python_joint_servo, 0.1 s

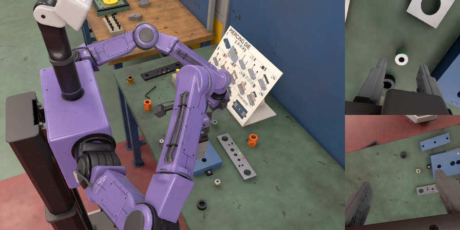R joints 152 68 69 122 4 -142 111, 333 -263 401, 0 0 -100, 0 100 0, 94. L joints 107 5 41 63 -28 -70 -14, 604 84 68, 0 0 -100, -95 -31 0, 48. Torso joints 811. Base. Camera 91 -775 1077, 24 66 -71, 94 -34 -1
right.servo_j([2.661, 1.194, 1.197, 2.123, 0.073, -2.471, 1.939])
right.gripper.move(0.094)
left.servo_j([1.861, 0.087, 0.708, 1.093, -0.496, -1.229, -0.245])
left.gripper.move(0.048)
torso.move(0.811)
base.move(0.000, 0.000, 0.000)

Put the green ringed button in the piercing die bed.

right.servo_j([2.660, 1.193, 1.197, 2.122, 0.072, -2.471, 1.938])
left.servo_j([1.823, 0.074, 0.700, 1.062, -0.506, -1.209, -0.258])
